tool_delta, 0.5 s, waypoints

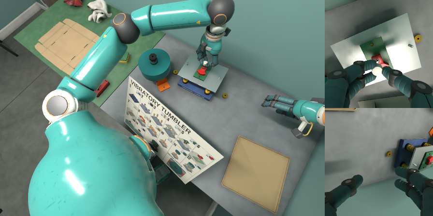R 352 541 180, -28 84 46, -81 -46 36, 53, tips 0 -36 145, 12 35 147, -12 34 146. L 133 549 398, 0 100 0, 55 0 -84, 8, tips 0 13 145, 12 -12 146, -12 -12 146. Base. Camera 728, -10 94 33, 99 10 0

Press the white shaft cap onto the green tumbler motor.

R494532529472494574501t500500500i500500500m500500500 L500500500500500500492t500492497i500506498m500506497 B500500500
